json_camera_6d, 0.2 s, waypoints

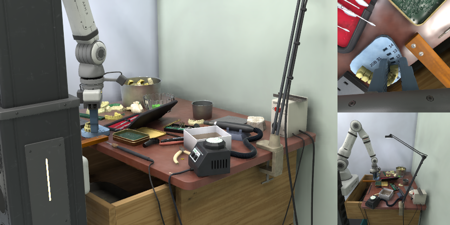R -219 44 1487, 1 96 27, 7 27 -96, 17. Base. Camera 469, -2 -96 -27
{"arm": {"position": [-0.219, 0.044, 1.487], "rotation": [0.998, -0.024, 0.063, 0.067, 0.271, -0.960], "gripper": 0.017}, "base": [0.000, 0.000, 0.000]}

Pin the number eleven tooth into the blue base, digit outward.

{"arm": {"position": [-0.220, 0.033, 1.484], "rotation": [0.998, -0.022, 0.054, 0.058, 0.272, -0.961], "gripper": 0.017}, "base": [0.000, 0.000, 0.000]}
